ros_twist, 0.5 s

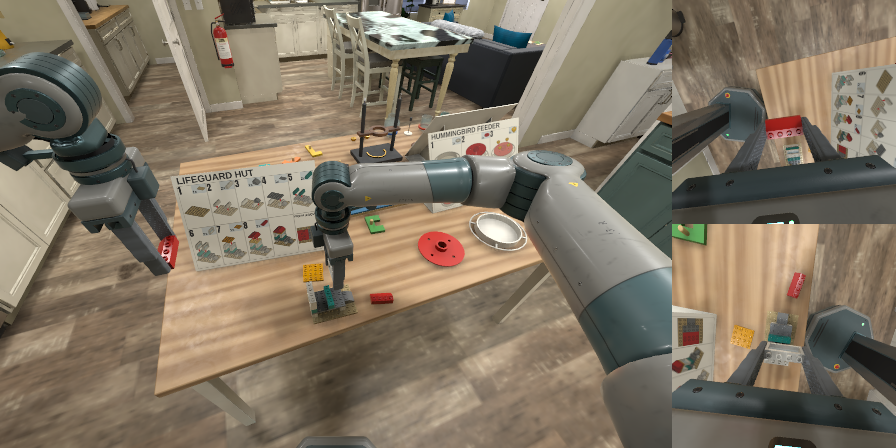R 511 7 169, -1 -1 -100, -96 -27 1, 63. L 431 304 348, 0 0 -100, 96 27 0, 63. Base. Head 0 45. Camera 137 3 710, 71 0 -71, 0 -100 0

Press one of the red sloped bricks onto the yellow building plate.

right_twist: {linear: {x: 0.002, y: 0.008, z: -0.084}, angular: {x: 0.00, y: 0.00, z: 0.00}}
right_gripper: {position: 0.053}
left_twist: {linear: {x: 0.000, y: -0.001, z: 0.000}, angular: {x: 0.00, y: 0.00, z: 0.00}}
left_gripper: {position: 0.053}
cmd_vel: {linear: {x: 0.000, y: 0.000}, angular: {z: 0.000}}
head: {pan: 0.00, tilt: 0.00}
